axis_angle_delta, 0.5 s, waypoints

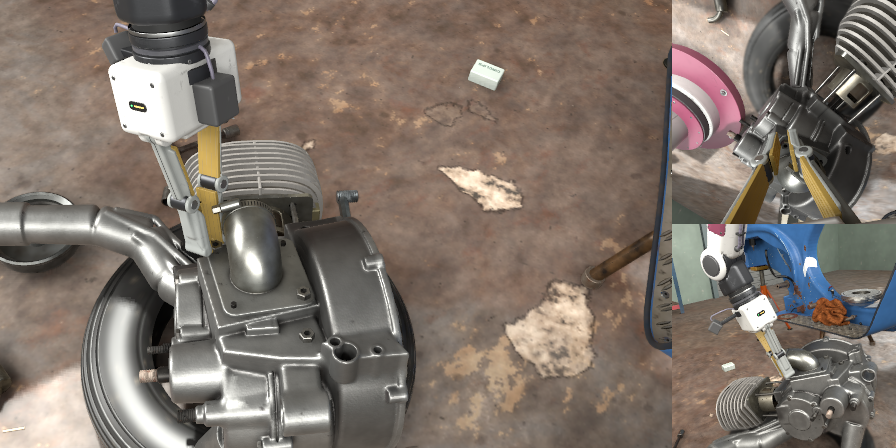R 427 -224 322, -35 -14 -93, 79 -57 -21, 13. Camera 24 -275 871, 60 -11 -79, -4 -99 10

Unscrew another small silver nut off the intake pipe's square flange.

position: -0.7 0.2 0.2; rotation: 0.20 -0.01 0.98 37.4; gripper: 0.7
